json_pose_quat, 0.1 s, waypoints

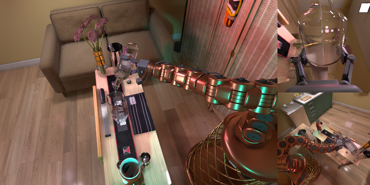R 636 -376 1164, 85 -53 0, 0 -1 100, 74. Camera 672 321 1780, -9 -62 -78, -98 21 -6
{"arm": {"position": [0.636, -0.376, 1.164], "rotation": [0.618, 0.619, 0.341, 0.345], "gripper": 0.074}}

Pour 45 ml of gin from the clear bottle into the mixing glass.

{"arm": {"position": [0.636, -0.376, 1.166], "rotation": [0.615, 0.622, 0.340, 0.345], "gripper": 0.064}}
